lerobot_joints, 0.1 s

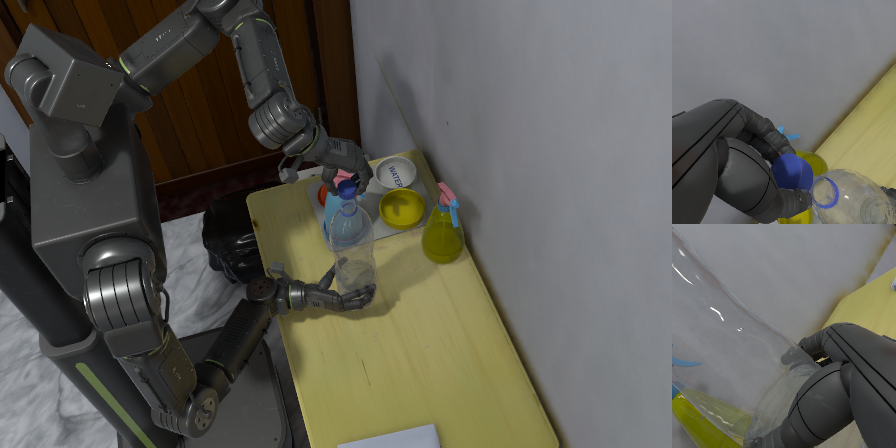R joints -1 16 -51 96 93 66 8, 462 -74 803, 92 39 2, 39 -92 4, 76, tips 15 -8 103, 17 82 106, 3 78 106, -11 78 103, -23 80 90. L joints 116 12 -95 106 77 -79 87, 463 -75 1093, 1 -1 -100, -98 18 -1, 27, tips 12 -17 104, 18 -56 105, 3 -56 105, -11 -50 102, -23 -52 92. Torso joints 694. Base. Camera 316 -849 2083, 9 58 -81, 96 -26 -8
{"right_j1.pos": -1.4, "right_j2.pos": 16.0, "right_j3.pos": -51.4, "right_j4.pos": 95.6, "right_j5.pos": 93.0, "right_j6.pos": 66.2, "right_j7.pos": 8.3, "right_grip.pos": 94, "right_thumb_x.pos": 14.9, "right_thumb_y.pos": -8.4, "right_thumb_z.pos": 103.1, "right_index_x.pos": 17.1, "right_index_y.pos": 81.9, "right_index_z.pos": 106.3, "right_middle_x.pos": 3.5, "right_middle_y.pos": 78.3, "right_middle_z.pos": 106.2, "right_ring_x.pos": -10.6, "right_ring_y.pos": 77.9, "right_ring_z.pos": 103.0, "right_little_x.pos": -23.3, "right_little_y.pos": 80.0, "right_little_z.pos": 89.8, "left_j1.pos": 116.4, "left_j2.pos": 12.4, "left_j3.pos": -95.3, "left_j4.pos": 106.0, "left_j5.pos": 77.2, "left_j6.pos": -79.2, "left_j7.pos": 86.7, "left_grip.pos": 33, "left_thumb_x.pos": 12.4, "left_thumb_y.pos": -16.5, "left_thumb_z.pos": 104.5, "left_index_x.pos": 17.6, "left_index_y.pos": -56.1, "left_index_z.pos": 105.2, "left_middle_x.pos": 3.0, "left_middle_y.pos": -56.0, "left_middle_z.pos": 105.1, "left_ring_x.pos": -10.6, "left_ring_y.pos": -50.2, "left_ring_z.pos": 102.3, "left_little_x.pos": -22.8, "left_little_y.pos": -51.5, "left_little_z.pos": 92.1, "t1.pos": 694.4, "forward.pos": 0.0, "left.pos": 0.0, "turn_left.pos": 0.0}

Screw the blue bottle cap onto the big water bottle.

{"right_j1.pos": -1.3, "right_j2.pos": 15.9, "right_j3.pos": -51.3, "right_j4.pos": 95.6, "right_j5.pos": 93.1, "right_j6.pos": 66.1, "right_j7.pos": 8.2, "right_grip.pos": 76, "right_thumb_x.pos": 11.9, "right_thumb_y.pos": 0.2, "right_thumb_z.pos": 104.0, "right_index_x.pos": 16.6, "right_index_y.pos": 71.9, "right_index_z.pos": 107.9, "right_middle_x.pos": 3.8, "right_middle_y.pos": 71.7, "right_middle_z.pos": 105.9, "right_ring_x.pos": -10.6, "right_ring_y.pos": 73.1, "right_ring_z.pos": 103.6, "right_little_x.pos": -23.3, "right_little_y.pos": 80.2, "right_little_z.pos": 90.3, "left_j1.pos": 117.4, "left_j2.pos": 14.6, "left_j3.pos": -98.1, "left_j4.pos": 110.7, "left_j5.pos": 73.1, "left_j6.pos": -74.8, "left_j7.pos": 92.4, "left_grip.pos": 15, "left_thumb_x.pos": 14.1, "left_thumb_y.pos": -38.1, "left_thumb_z.pos": 99.2, "left_index_x.pos": 16.9, "left_index_y.pos": -43.3, "left_index_z.pos": 101.3, "left_middle_x.pos": 3.6, "left_middle_y.pos": -47.8, "left_middle_z.pos": 101.9, "left_ring_x.pos": -10.6, "left_ring_y.pos": -50.2, "left_ring_z.pos": 102.3, "left_little_x.pos": -22.9, "left_little_y.pos": -51.5, "left_little_z.pos": 92.2, "t1.pos": 694.1, "forward.pos": 0.0, "left.pos": 0.0, "turn_left.pos": 0.0}
